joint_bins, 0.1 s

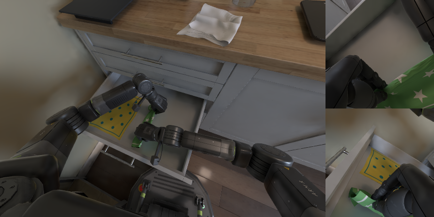R joints 57 10 -88 100 34 -36 17, 323 201 554, -7 31 -95, 24 93 29, 0, tips 13 38 125, 22 47 124, 5 50 126, -12 47 122, -28 49 109. L joints 58 37 -57 94 68 -77 -54, 489 167 543, 6 29 -95, 11 95 30, 0, tips 14 -39 125, 24 -47 125, 4 -49 125, -13 -47 122, -28 -48 109. Torso joints 111. Base. Head 14 46. Camera 210 21 1155, 44 17 -88, 23 -97 -7

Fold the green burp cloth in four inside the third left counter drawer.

124 133 128 130 126 134 126 0 128 128 128 128 128 128 128 128 128 128 128 128 128 128 128 129 123 125 127 124 126 132 0 128 128 128 128 128 128 128 128 128 128 128 128 128 128 128 128 128 128 128 128 128
